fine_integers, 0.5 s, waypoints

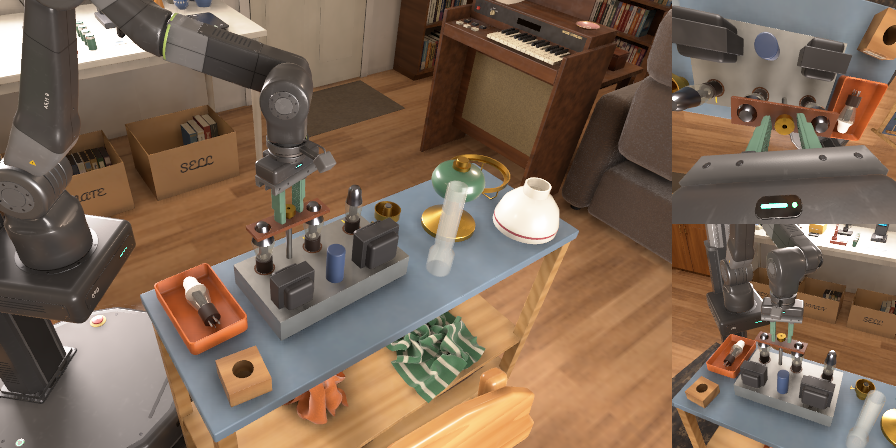R 580 -23 171, 0 0 -100, -51 -86 0, 36. Camera 738 -740 747, -8 77 -64, 99 14 5
57988,-2272,17132,30278,-8361,75,3610

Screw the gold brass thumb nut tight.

58079,-2280,17160,23914,-20322,30,10
